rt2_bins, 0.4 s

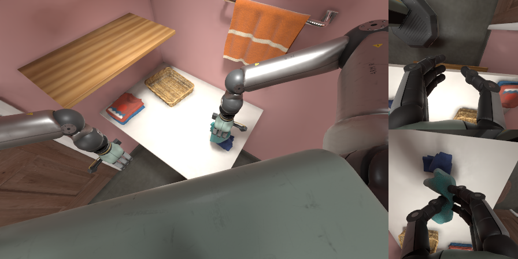R 396 -218 188, 0 0 -100, -78 63 0, 12, tips 0 -24 145, 23 -2 146, 0 6 147, -23 1 146. L 382 269 167, 1 0 -100, 73 68 1, 30, tips 0 24 145, 23 -23 146, 0 -23 147, -23 -23 147. Base. Camera 119 -15 802, 47 -11 -88, -24 -97 0

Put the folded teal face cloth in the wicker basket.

0 127 127 128 128 128 128 254 128 128 128 128 128 128 128 128 128 128 128 128 127 127 129 128 128 128 195 128 128 128 128 128 128 128 128 128 128 128 128 138 131 139
